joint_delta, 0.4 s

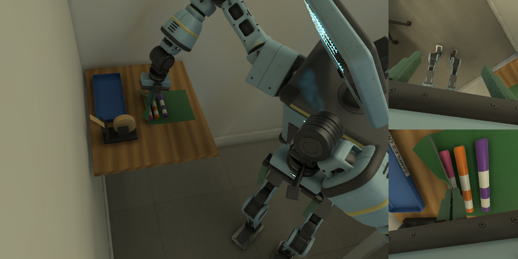R joints 63 124 -82 113 98 -30 -64, 217 -656 48, 17 -13 -98, -80 56 -21, 2. L joints 132 8 -68 92 -76 113 -92, 432 -7 335, 0 0 -100, 0 -100 0, 110. Torso joints 367. Base. Camera 891 35 963, -55 -37 -74, -64 76 10

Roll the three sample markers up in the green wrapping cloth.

R592557361602160610760498 L497500499501499498500500 T502 B500500500
